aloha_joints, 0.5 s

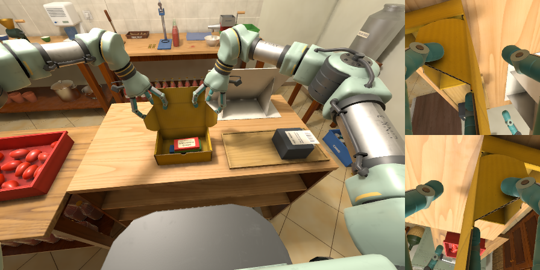R joints 99 23 -93 72 -100 92 37, 611 -73 1045, 6 32 -95, -96 28 3, 74, tips 0 -45 147, 41 20 147, -38 24 146. L joints 108 29 -110 74 -83 82 32, 610 136 1045, 6 -32 -95, 96 29 -4, 75, tips 0 45 146, 41 -20 147, -38 -24 146. Torso joints 378. Base. Camera 107 -7 1413, 68 -7 -73, -9 -100 0
[1.877, 0.508, -1.924, 1.284, -1.452, 1.425, 0.552, 0.53, 0.000, 0.045, 0.146, 0.041, -0.020, 0.147, -0.038, -0.024, 0.146, 1.723, 0.410, -1.622, 1.251, -1.748, 1.598, 0.644, 0.52, 0.000, -0.045, 0.147, 0.041, 0.020, 0.147, -0.038, 0.024, 0.146, 0.378, 0.000, 0.000, 0.000]

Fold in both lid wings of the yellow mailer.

[1.801, 0.587, -1.809, 1.376, -1.388, 1.326, 0.360, 0.52, 0.000, 0.045, 0.146, 0.036, -0.025, 0.147, -0.039, -0.023, 0.147, 1.640, 0.475, -1.516, 1.355, -1.679, 1.476, 0.486, 0.52, 0.000, -0.045, 0.147, 0.037, 0.025, 0.146, -0.040, 0.021, 0.146, 0.378, 0.000, 0.000, 0.000]
